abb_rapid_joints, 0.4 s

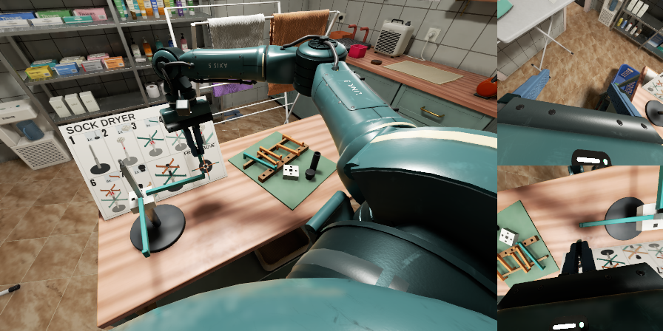R joints 97 43 -98 81 -73 97 -130, 486 -246 211, -25 5 -97, 21 98 0, 8. L joints 59 121 -54 138 -108 44 47, 375 444 327, 76 14 -64, 18 -98 0, 110. Torso joints 471. Base. Head -43 44. Camera 89 -57 554, 53 -50 -69, -69 -73 0
T_ROB_R: MoveAbsJ [97.2,42.7,-98.3,81.1,-72.9,97.2,-129.6], vmax, fine, tool0;
T_ROB_R: g_MoveTo 8.1;
T_ROB_L: MoveAbsJ [58.9,121.3,-53.8,137.7,-107.9,43.8,47.2], vmax, fine, tool0;
T_ROB_L: g_MoveTo 110.0;
Set_torso [471.3];
Set_base [0.0,0.0,0.0];
Set_head [-43.5,43.5];

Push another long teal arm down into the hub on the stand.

T_ROB_R: MoveAbsJ [96.1,27.3,-95.9,69.1,-71.3,97.0,-122.5], vmax, fine, tool0;
T_ROB_R: g_MoveTo 0.0;
T_ROB_L: MoveAbsJ [58.9,121.4,-53.8,137.6,-107.9,43.7,47.2], vmax, fine, tool0;
Set_base [0.1,0.0,0.0];
